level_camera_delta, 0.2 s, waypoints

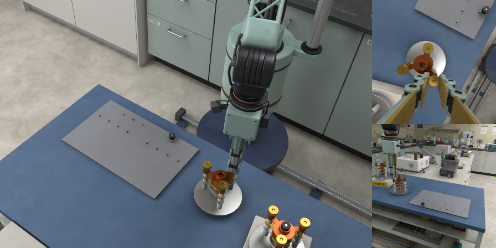R 174 929 739, 0 100 0, 29 0 96, 24. Base. Camera 1939, 3 73 69, 100 -4 0

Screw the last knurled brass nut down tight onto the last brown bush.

R500500500500514500476 B500500500
